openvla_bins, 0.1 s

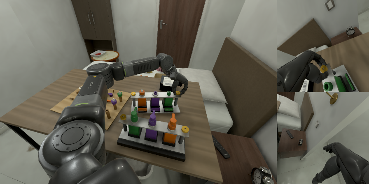R 489 244 3, 3 78 62, 81 -38 45, 96, tips 15 -12 123, 21 106 124, 4 106 125, -13 107 122, -28 104 102. L 233 3 678, 2 78 62, -100 8 -6, 20, tips 16 -30 124, 24 -63 126, 6 -65 125, -10 -41 59, -21 -41 53. Base. Head 54 37. Camera 1398, -3 -78 -62

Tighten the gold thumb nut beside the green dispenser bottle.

128 128 128 128 128 128 255 128 128 128 128 128 128 128 128 128 128 128 128 128 128 128 128 128 128 131 155 150 14 129 129 129 129 126 128 128 127 128 128 128 128 128 128 128 128 128 128 128 128
